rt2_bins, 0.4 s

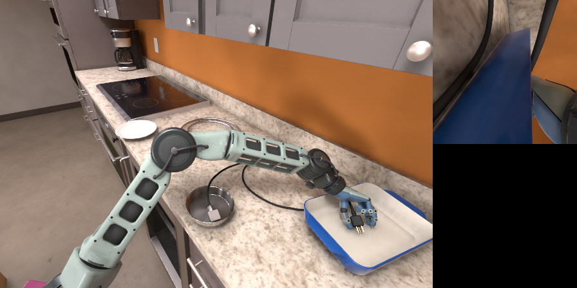R 543 -817 23, -69 -26 -67, 29 -95 7, 51, tips 13 7 104, 20 71 105, 5 71 105, -8 34 55, -18 33 50. Camera 70 -448 550, 84 11 -53, 15 -99 2

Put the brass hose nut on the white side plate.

0 138 142 174 127 127 141 117 128 132 128 128 125 128 128 125 128 128 127 128 128 128 128
